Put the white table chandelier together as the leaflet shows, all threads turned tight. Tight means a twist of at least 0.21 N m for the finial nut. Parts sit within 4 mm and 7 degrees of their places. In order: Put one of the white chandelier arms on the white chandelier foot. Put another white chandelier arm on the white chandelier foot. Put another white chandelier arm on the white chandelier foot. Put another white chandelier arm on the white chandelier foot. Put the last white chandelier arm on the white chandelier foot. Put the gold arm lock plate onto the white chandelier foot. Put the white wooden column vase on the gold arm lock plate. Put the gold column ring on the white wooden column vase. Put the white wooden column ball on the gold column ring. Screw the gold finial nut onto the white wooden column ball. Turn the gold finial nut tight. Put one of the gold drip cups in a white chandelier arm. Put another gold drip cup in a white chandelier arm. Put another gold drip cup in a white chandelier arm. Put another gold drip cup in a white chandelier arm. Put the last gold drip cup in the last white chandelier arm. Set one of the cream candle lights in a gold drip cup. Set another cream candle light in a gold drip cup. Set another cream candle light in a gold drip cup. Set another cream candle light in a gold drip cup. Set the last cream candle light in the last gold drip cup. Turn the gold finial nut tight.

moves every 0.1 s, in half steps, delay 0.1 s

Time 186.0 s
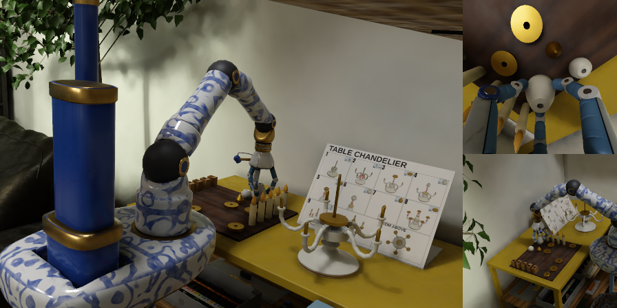C514 R536625626501600501535499594045t500470646i527515646m473516646e496522564

R525408448498472501500
R532422432498470501500
R539436421498468501500
R544448415498470501500
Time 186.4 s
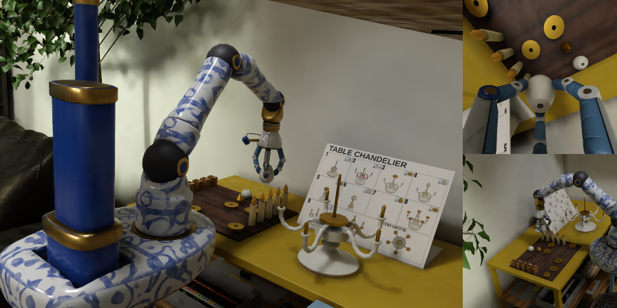C514 R542606614500600501514499599045t500470646i527515646m473516646e496511552

R546454411498470501500e501466448
R545456409500470500500
R545456409499470498500
R546456408497470500500
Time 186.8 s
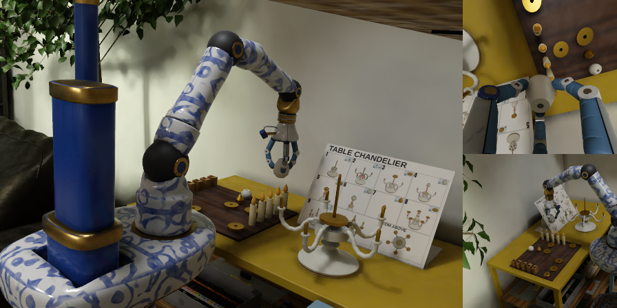C514 R552596595500600501491499600045t500470646i527515646m473516646e497504540

R546456411498470501500
R546458411498470501500
R545458409497470500500
R545456409499470498500
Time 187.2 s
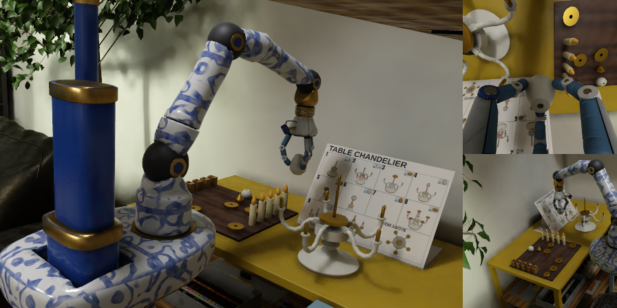C514 R563587575500600501469499595045t500470646i527515646m473516646e497500530

R546456411500470500500
R546456411500470500500
R546458411498470501500
R544458412497470500500
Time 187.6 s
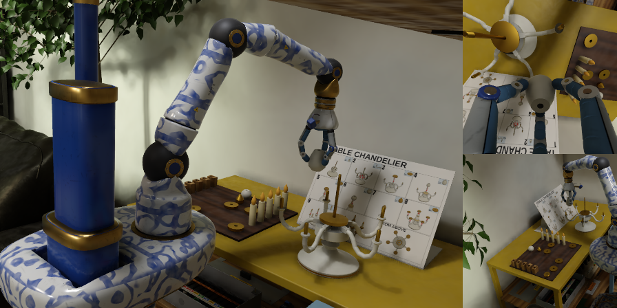C514 R574576553500600501445499584045t500470646i527515646m473516646e499499523

R542460416499472498500
R534468434500478500500
R523478455500484500500
R511490478
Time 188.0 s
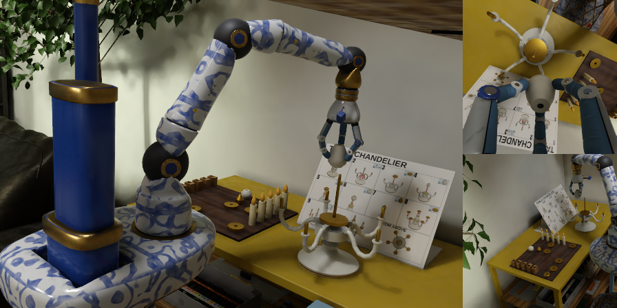C514 R582569539500600501432499573045t500470646i527515646m473516646e503500518

hold
hold
hold
R497502490
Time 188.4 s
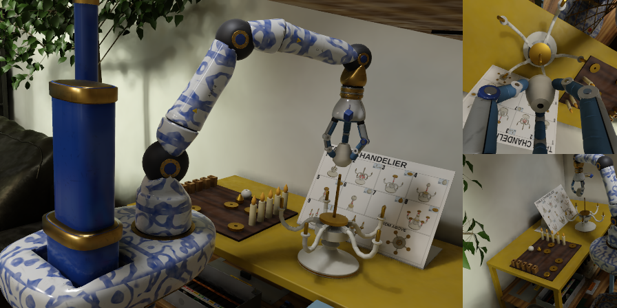C514 R582569538501600501431500573045t500470646i527515646m473516646e503500518

R494504477
R491506464
R488508460
R492512471
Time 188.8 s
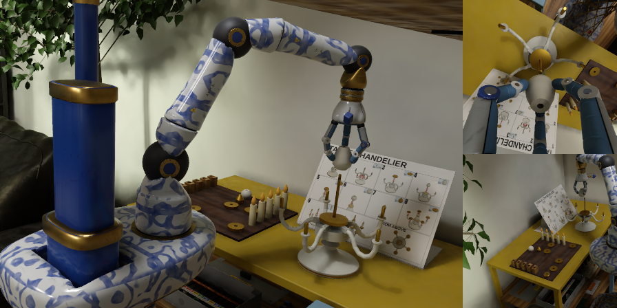C514 R581570531501600501431500573045t500470646i527515646m473516646e500498516

R496516485
R499516496498500501500m515489493
R499512498
hold
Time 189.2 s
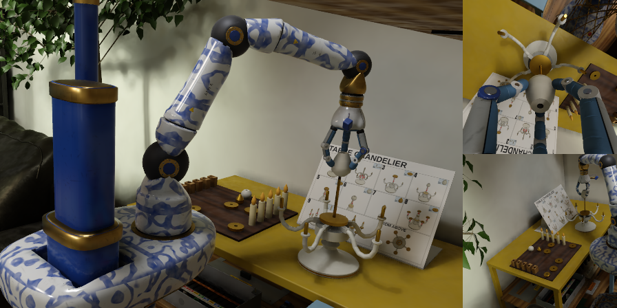C514 R580573529500600500432500573045t500470646i527516646m473515646e500498515

hold
hold
R500514500
R500530500
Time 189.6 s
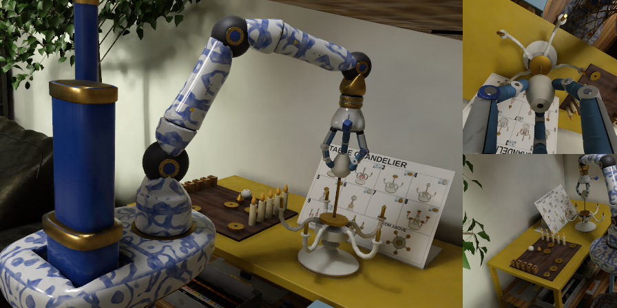C514 R580576529500600500432500573045t500470646i526516646m473515646e500498515

R501540502
R500546500
R500548500
R500550500
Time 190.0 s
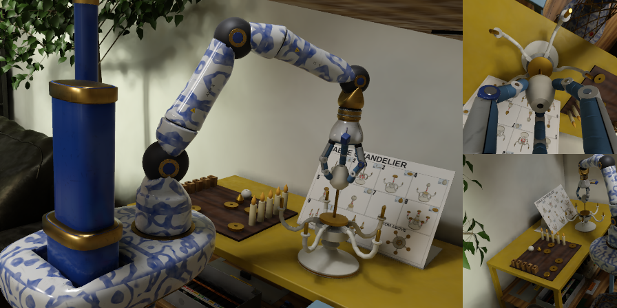C514 R580586529500600500432500573045t500470646i526516646m473515646e502499516

R500550500
R500550500
R500548500
R500548500
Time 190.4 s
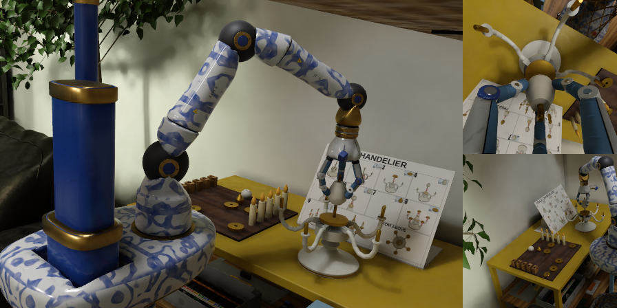C514 R580597529500600500432500573045t500470646i526516646m473515646e505501517

R500542500m515491494
R500532500t500510497i488492495m512493496
R500518500t500503499i496497499m504497499
Rt500499500i500501500m499500500
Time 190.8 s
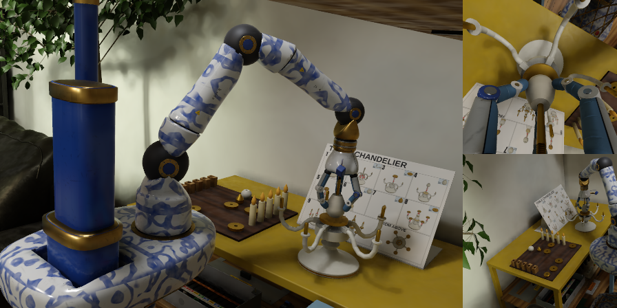C514 R580603529500600500432500573046t500470647i527515647m473516646e508503517

Rt500499500i501501500m499500500
Rt500499500i501501500m498501500
Rt500498500i502501500m498501500
Rt500494500i505503500m495503500
Rt500492500i507504500m494503500
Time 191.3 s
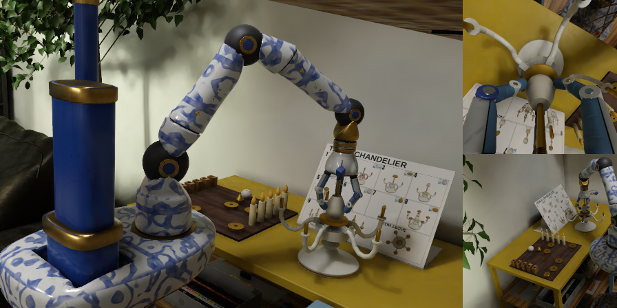C514 R580603529500600500432500573057t500464647i531518647m469518647e508503517

Rm495503500
hold
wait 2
R500498500
R500480500
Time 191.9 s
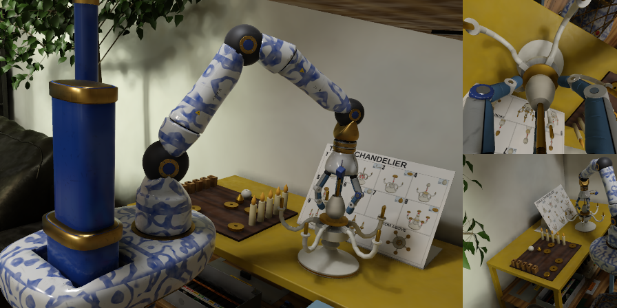C514 R580603529500600500432500573066t500459647i536521647m465520647e508503517

R500458500
R499432498
R500410500
R500400500
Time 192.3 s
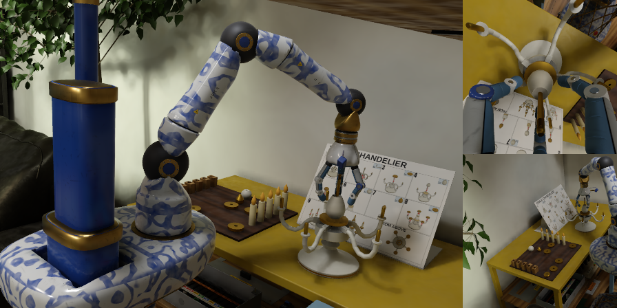C514 R580592529500600500432500573066t500459647i536521647m465520647e503500516

R498400501t500503500i497498500m502498500
R492408512501504502500t500502500
R480422526501508502500t500506499i492495498m508495498
R464458548500512500500t500501500i499499500m501500500
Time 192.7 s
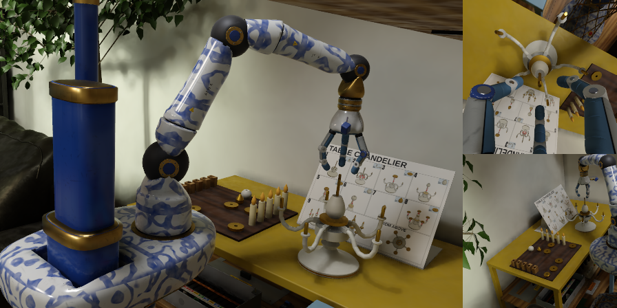C514 R579571531500600501433500574061t500461647i533519647m466519647e498497515

R448496566500514500500t500506499i493496499m506497499
R438524576500514500500t500500501i501501501m499501501
R435538579500514503500
R433542579500514503500t500498500
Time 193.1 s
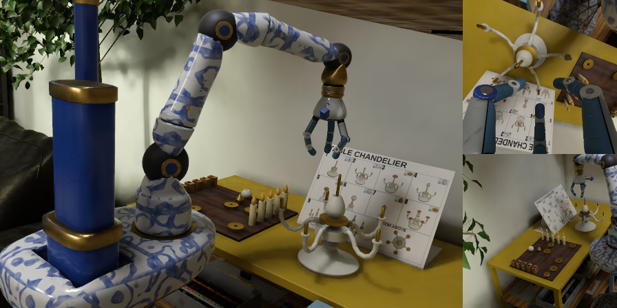C514 R565572547500600500442500582054t500464647i530517647m470517646e490495517

R431542577500512500500
R430544575500512500500
R430544575501514502500
R429542574501514502500
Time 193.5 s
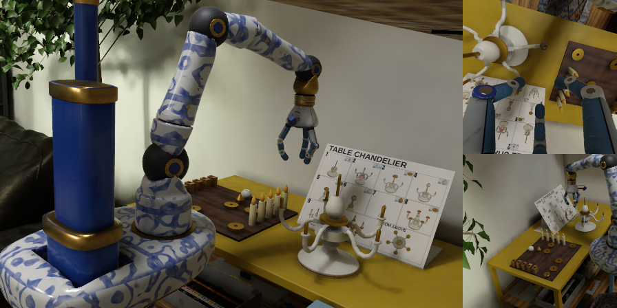C514 R550582564500600500451500587056t500464646i531518647m469518647e485494520

R426542571502514499500
R426542568502514499500
R424542568501514502500
R422542566501514502500
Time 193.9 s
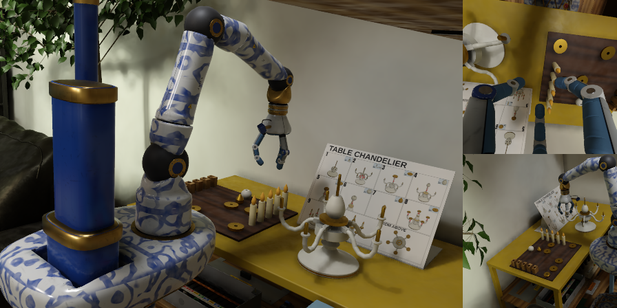C514 R535590577501600500459500591056t500464646i531518647m469518647e483494524

R421544565501512502500
R420544563501512502500
R419542562501514502500
R417542560502514499500
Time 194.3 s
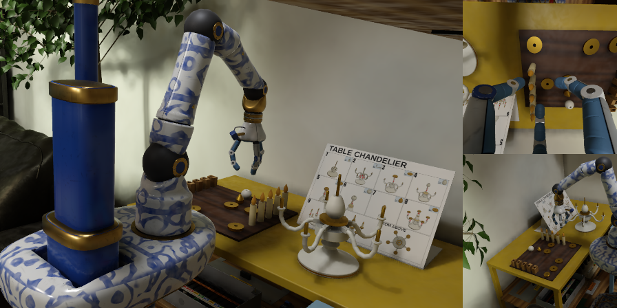C514 R515601593500600500470500595056t500464646i531518647m469518647e482496531

R418542557502514499500
R415542557501514502500
R413542555501514502500
R412542554501514502500e478520552
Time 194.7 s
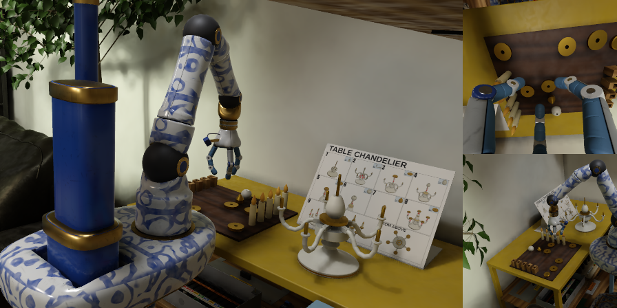C514 R499609603500600500479500598056t500464646i531518647m469518647e481499541

R413542551503514500500
R411542549503514500500
R411542549501512502500
R409542546501512502500
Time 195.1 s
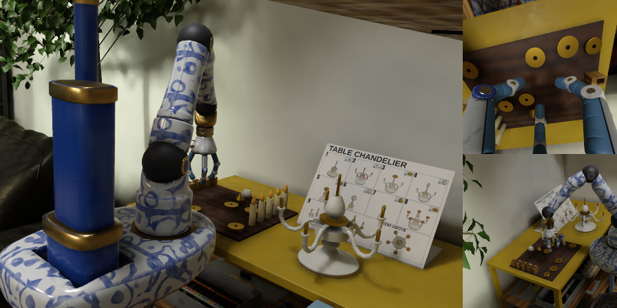C514 R477620616500600500490500600056t500464646i531518647m469518647e474505553

R407542545503514500500
R408540542503514500500
R414538540500512500500
R433530532500510500500
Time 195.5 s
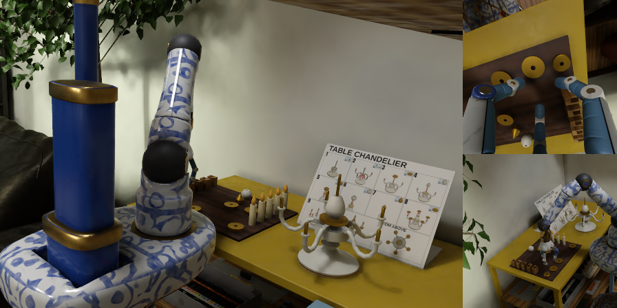C514 R459628624500600500499500600056t500464646i531518647m469518647e465513563

R452520521501506502500
R476510509
hold
hold
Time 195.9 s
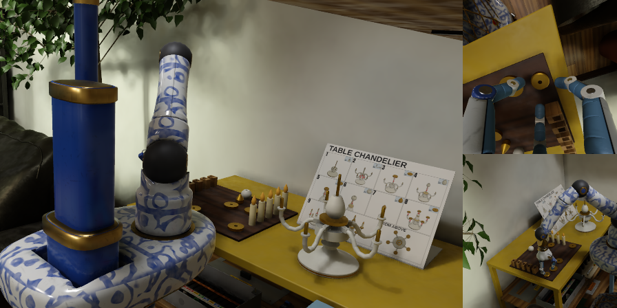C514 R450632627500600500503500600056t500464646i531518647m469518647e462516566

hold
hold
R500508500
R500520500
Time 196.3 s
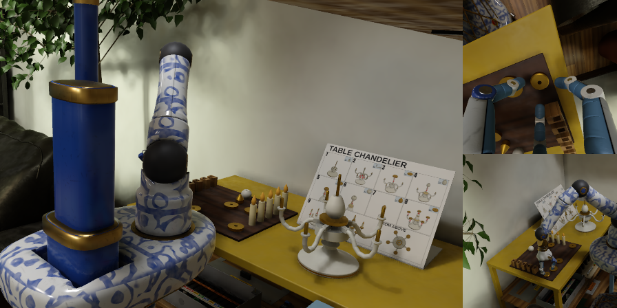C514 R450632627500600500503500600056t500464646i531518647m469518647e462516567

R500532500
R502540499
R502536499
R500524500
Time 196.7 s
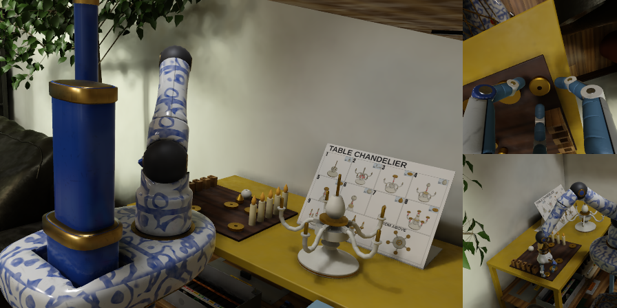C514 R450640627500600500503500600056t500464646i531518647m469518647e462520570

R500512500
hold
hold
Rt500502500i497498500m502499500
Rt500504500i495497500m504498500
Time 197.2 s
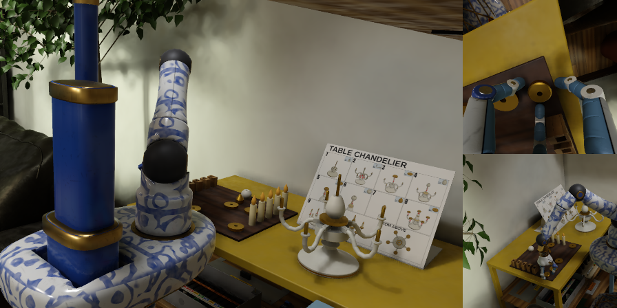C514 R450642627500600500503500600056t500464646i531518647m469518646e461521571

Rt500504500
Rt500504500i495497500m504498500
Rt500504500i495497500m504498500
Rt500504500i495497500m504498500
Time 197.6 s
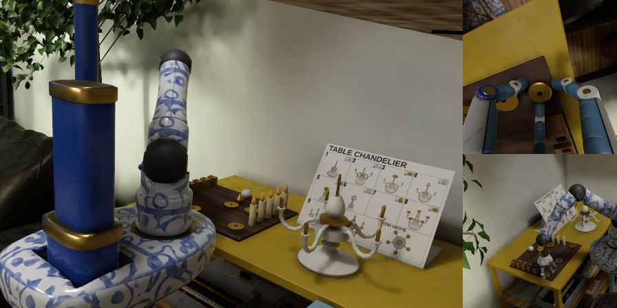C514 R450642627500600500503500600043t500470646i525515647m474515646e461521571

Rt500504500i499499499m504498500
Rt500504500m504498500
Rt500504500m504498500
Rt500499500m504497500
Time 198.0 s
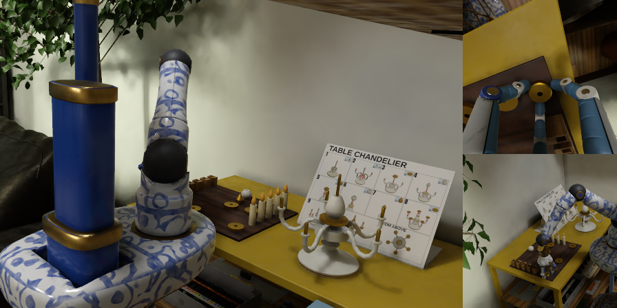C514 R450642627500600500503500600039t500474646i525515647m477514647e461521571

Rt500502499i496498499m503498499
Rt500506498i491495497m507495497
Rt500511496i486492494m512493494
Ri486492494m513493494
R500496500
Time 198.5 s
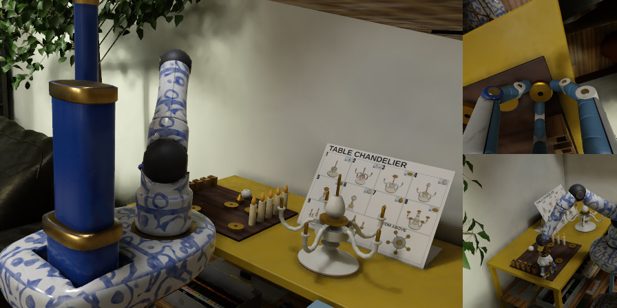C514 R450642627500600500503500600035t500475646i523513646m479512646e461521571

R500482500
R506468498i487493495
R525462490500498500500
R549462481500494500500
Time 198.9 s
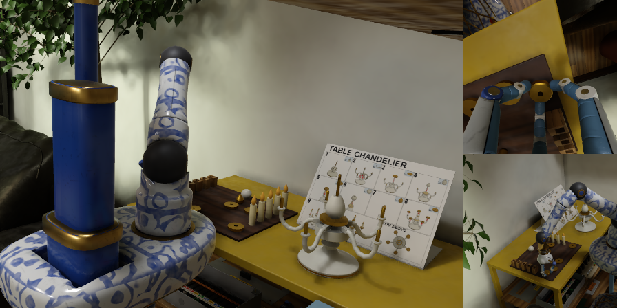C514 R452636626500600500503500600035t500475646i523513646m479512646e463517568

R572462472500490500500
R587462465500486500500
R592462461499486498500
R591462459497486500500
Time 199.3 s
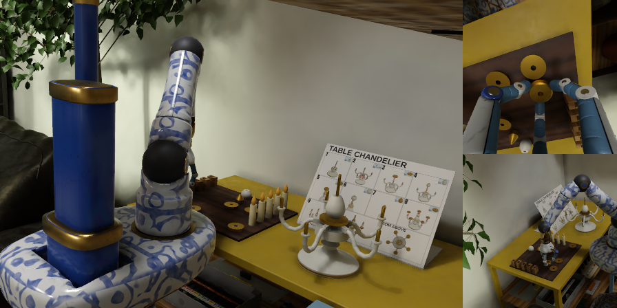C514 R473627619500600501492499600035t500475646i523513646m479512646e473509559

R588462459497486500500
R589462458500486500500
R588462456500486500500
R587462455499486498500
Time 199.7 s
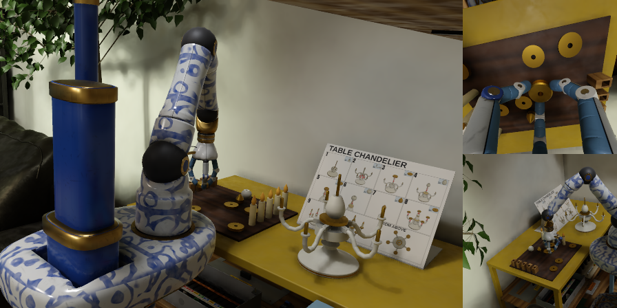C514 R490620611499600501483499598035t500475646i523513646m479512646e481504549

R587462452499486498500
R586462450499488498500
R585462449499488498500
R582462448497486500500
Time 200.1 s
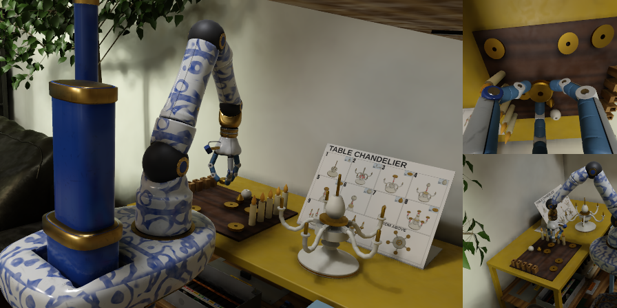C514 R509612600500600501473499596035t500475646i523513646m479512646e485499539

R582462446498486501500
R581462444500486500500
R580462443499486498500
R580460443499486498500
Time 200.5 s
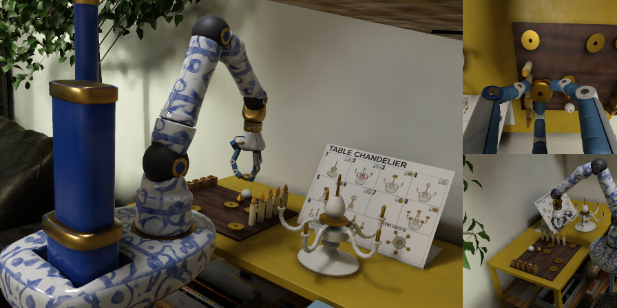C514 R529602587500600501461499592035t500475646i523513646m479512646e488497530

R578462441499486498500
R576462438499486498500
R575462436500486500500
R575462436500486500500
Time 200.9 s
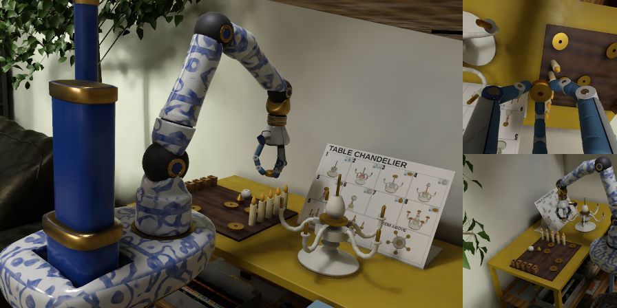C514 R546594573500600501452499588035t500475646i523513646m479512646e490496524

R572462433499488498500
R569462433499488498500
R569462433500486500500
R569464430498486501500
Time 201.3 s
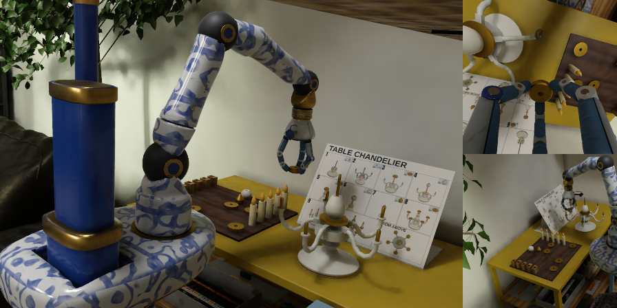C514 R560586561500600501444499583035t500475646i523513646m479512646e493496520

R568464429497486500500m513495495
R567462427499486498500
R564462427499488498500
R559466431500488500500
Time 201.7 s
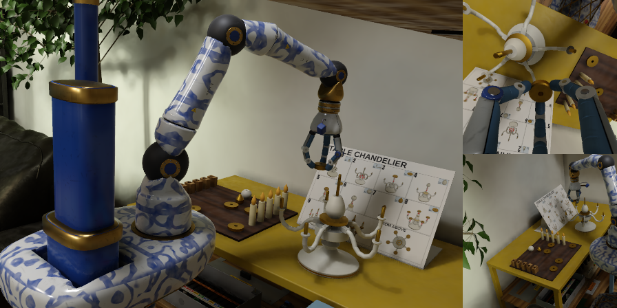C514 R574578545500600500436500577035t500476646i523513646m479513646e499498517

R545474448500490500500
R531482465499494498500
R514490483
hold
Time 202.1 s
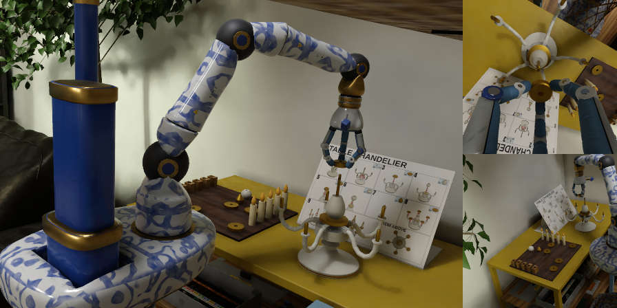C514 R582574536500600500432500573035t500476646i523513646m479513646e503500516

R500500500
hold
R500500500i486494494m512494495
R498502491
R495504481
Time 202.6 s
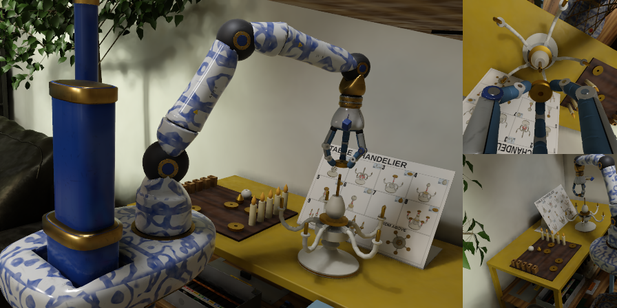C514 R582575536500600500432500573035t500476646i523514646m479513646e503500515

R492508471500498503500
R492510468
R495514478
R497516490
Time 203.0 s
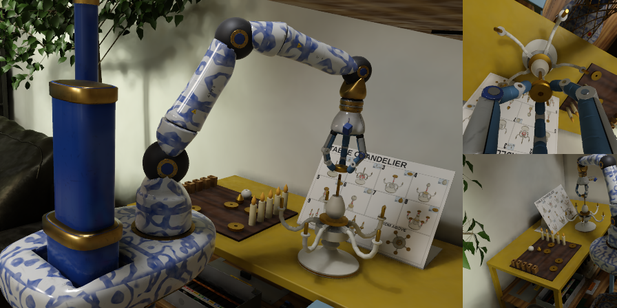C514 R580577530499600500432500573035t500476646i523514646m479513646e502499514

R499516498
R500510500
R500506500
hold
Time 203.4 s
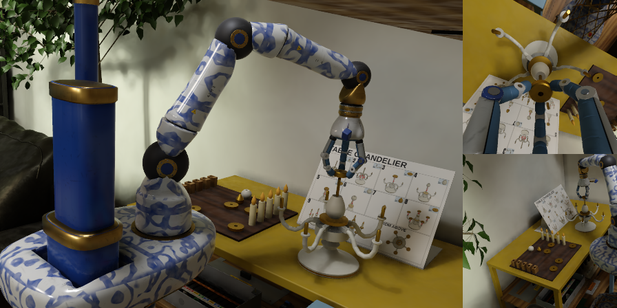C514 R580580529499600500431500573035t500476646i523514646m479513646e502499513

hold
hold
R498514501
R500530500
R501542502
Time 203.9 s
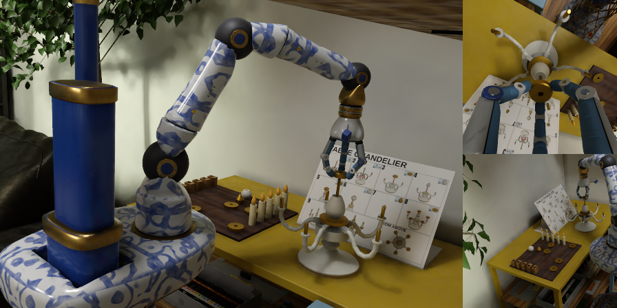C514 R580583529499600500431500573035t500476646i523514646m479513646e503500514

R500548500
R501546502
R501538502t500507498i489495496m509496497
R500520500t500502499i496498499m503499499
